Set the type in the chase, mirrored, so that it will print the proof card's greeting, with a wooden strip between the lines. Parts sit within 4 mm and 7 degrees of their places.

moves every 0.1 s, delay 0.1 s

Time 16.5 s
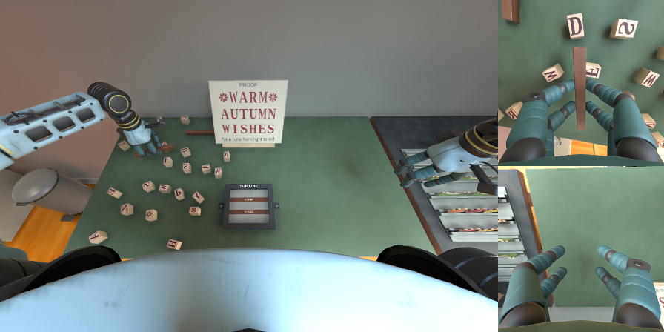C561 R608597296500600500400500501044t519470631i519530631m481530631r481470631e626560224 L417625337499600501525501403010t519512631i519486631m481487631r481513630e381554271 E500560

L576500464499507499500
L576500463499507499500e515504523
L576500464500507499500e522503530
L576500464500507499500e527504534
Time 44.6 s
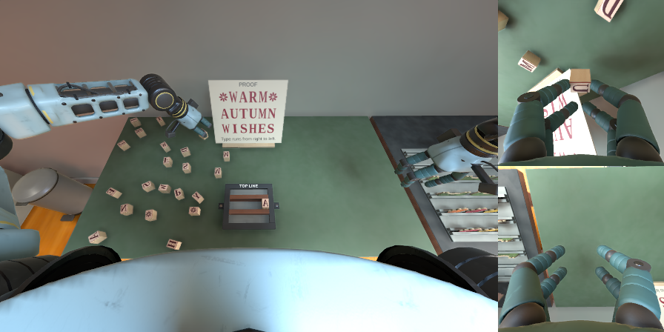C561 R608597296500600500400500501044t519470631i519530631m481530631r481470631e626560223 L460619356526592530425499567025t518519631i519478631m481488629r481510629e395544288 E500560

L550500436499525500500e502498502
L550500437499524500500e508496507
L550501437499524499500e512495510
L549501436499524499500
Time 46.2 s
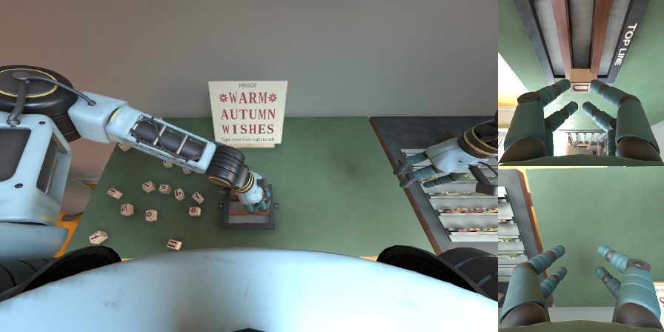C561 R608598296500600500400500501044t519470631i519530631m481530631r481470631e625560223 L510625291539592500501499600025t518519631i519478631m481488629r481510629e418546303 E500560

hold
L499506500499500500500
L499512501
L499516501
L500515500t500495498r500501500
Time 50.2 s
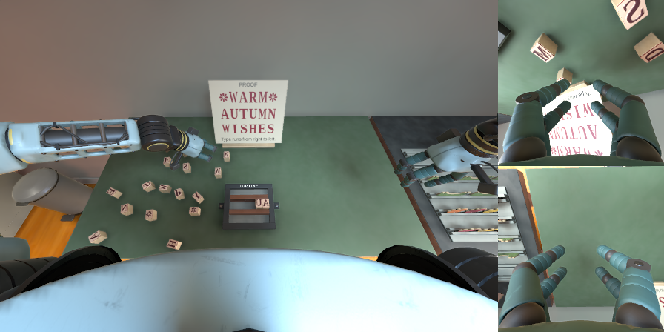C561 R608597296500600500400500501044t519470631i519530631m481530631r481470631e626560224 L460623340529585544416501554031t518524631i519476631m481477631r481523631e385549277 E500560

L437499553505464499500
L437499553506464499500e503501505
L438499553506464500500
L438499553506464501500
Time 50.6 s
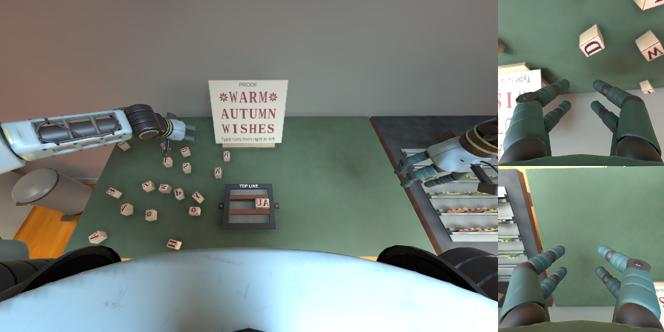C561 R608597296500600500400500501044t519470631i519530631m481530631r481470631e626560224 L439623358510582556401501515031t518524631i519476631m481477631r481523631e384550275 E500560

L438499552506464501500
L438498553506464502500
L440500551506464502500
L443503549506466503500
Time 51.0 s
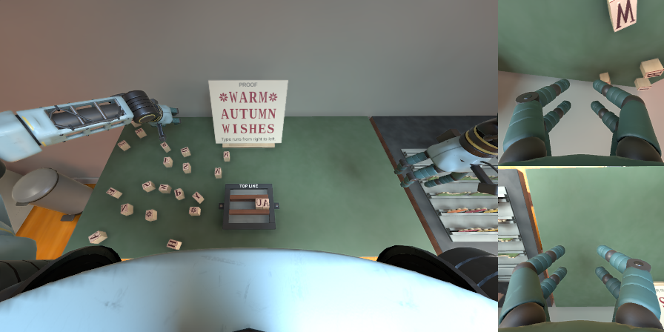C561 R608597296500600500400500501044t519470631i519530631m481530631r481470631e626560224 L417623377484579560403501474031t518524631i519476631m481477631r481523631e388551281 E500560

L450509542505470503500e536511533
L460516534504475503500e538516530
L473515523503482502500e532516523
L486510512e521513515
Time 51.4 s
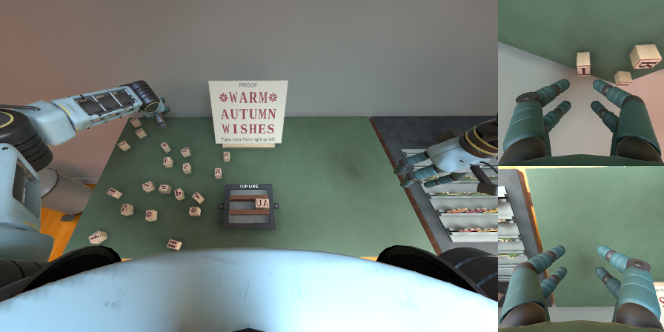C561 R608598296500600500400500501044t519470631i519530631m481530631r481470631e626560223 L400627390463575554418500443031t518524631i519476631m481477631r481523631e399555291 E500560

Le511505508
L499501501
hold
hold
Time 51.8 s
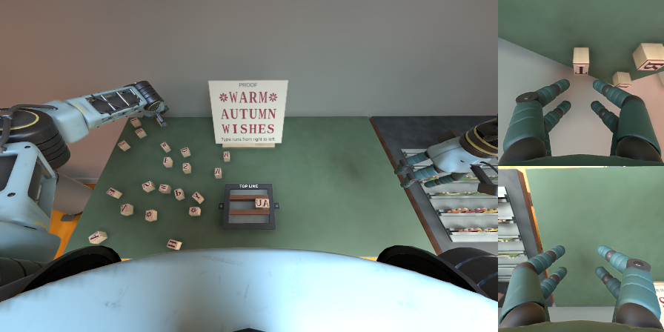C561 R608597296500600500400500501044t519470631i519530631m481530631r481470631e626560223 L398628393459574553421500439031t518524631i519476631m481477631r481523631e403558294 E500560

L501506499
L501512498
L501517497
L501519497500501500500
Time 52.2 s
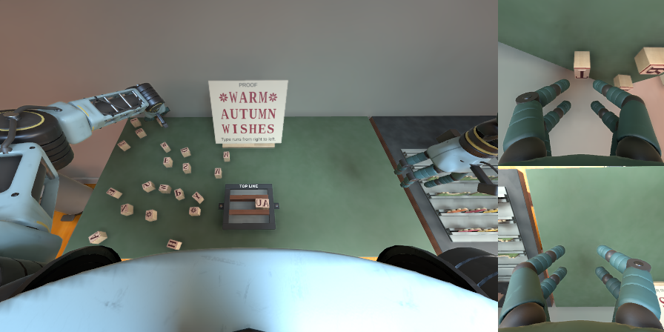C561 R608598296500600500400500501044t519470631i519530631m481530631r481470631e626560223 L398631392459574553421500439031t518524631i519476631m481477631r481523631e404559295 E500560

L500515498
L500509499t500495500i500504500m500505500r500495500
hold
Li500504500r500495500
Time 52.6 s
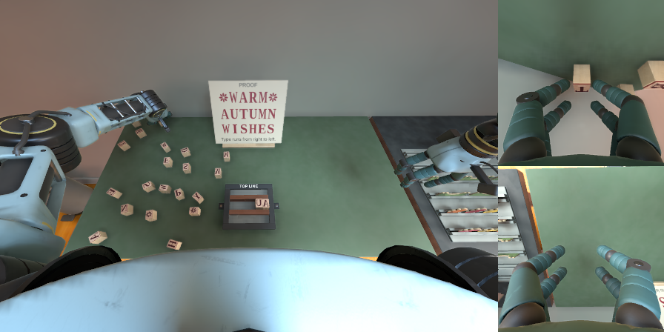C561 R608598296500600500400500501044t519470631i519530631m481530631r481470631e626560223 L398636392459574553420500439028t518522631i519478631m481478631r481522631e406562295 E500560

Lt500495500i500504500m500505500r500495500
Lt500495500i500504500m500504500r500495500
Li500504500
Lt500499499i500504499m500503499r500497499
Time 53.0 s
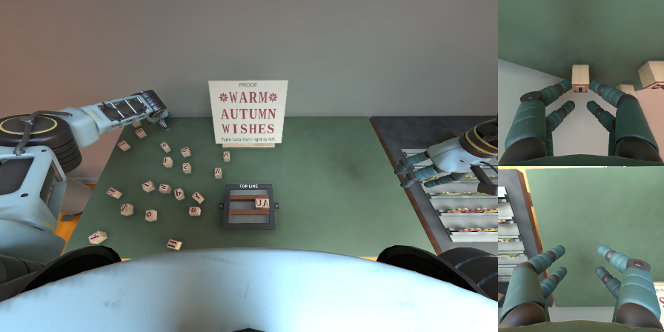C561 R608598296500600500400500501044t519470631i519530631m481530631r481470631e626560223 L398636392459574553420500439020t518517631i519481631m481484631r481516631e406562295 E500560

Lt500496498i500509497m500507497r500493497
Lr500494497
L500493499t500494498i500509497m500506498r500494498
L500484499
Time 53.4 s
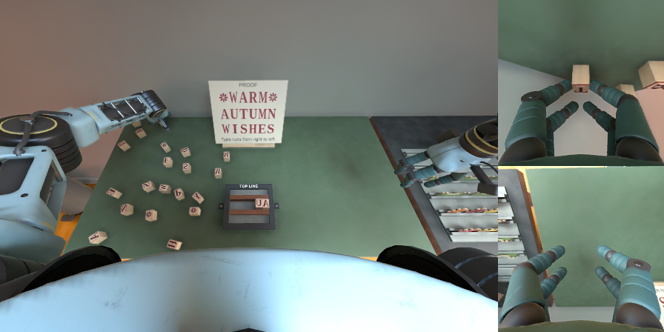C561 R608598296500600500400500501044t519470631i519530631m481530631r481470631e626560223 L398636392459574553420500439018t518517631i519482631m481490629r481510629e406562295 E500560

L499473499
L501467497
L511466490500505500500
L523469482500510500500
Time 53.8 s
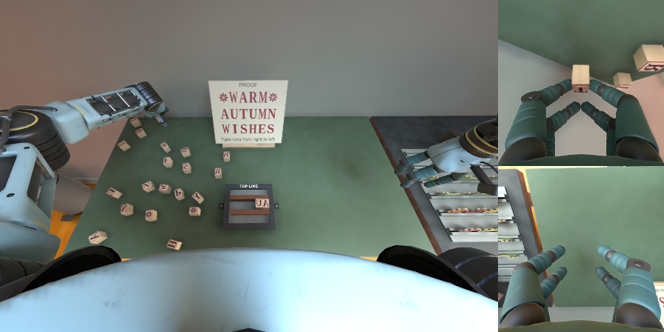C561 R608598296500600500400500501044t519470631i519530631m481530631r481470631e626560223 L398627392460574553420500440018t518517631i519482631m481492628r481508628e403558294 E500560

L537475473500516500500e474480480
L548482466500521500500
L555490460500524500500
L559496457500526500500
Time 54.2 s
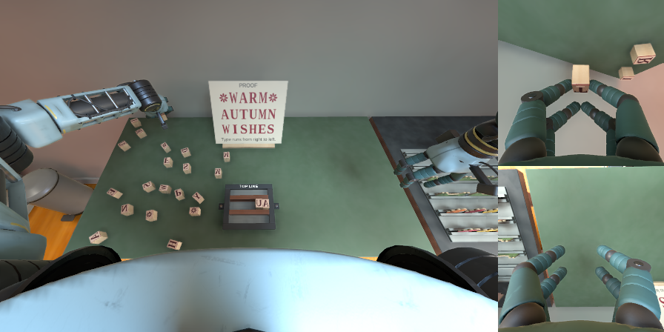C561 R608598296500600500400500501044t519470631i519530631m481530631r481470631e626560223 L411620383470574560410500456018t518517631i519482631m481492628r481508628e394552288 E500560

L562499456500527499500
L562500456499528499500
L562500455499528499500e491497490
L562500455499528500500
